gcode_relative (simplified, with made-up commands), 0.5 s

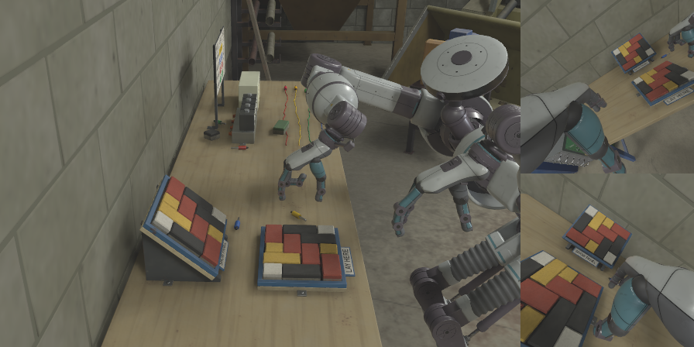R 654 197 138, 2 2 -100, 100 -4 2, 55, tips 21 7 153, 21 110 155, 8 54 93. L 414 624 290, 0 0 -100, -100 0 0, 119, tips 21 14 152, 30 -130 154, 6 -130 154. Base. Camera 792 1681 914, -1 -90 -43, -100 1 0

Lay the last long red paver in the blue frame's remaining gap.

T1 G91 G1 X9.7 Y-94.7 Z12.7 A-0.5 B0.3 C0.0 S54.5
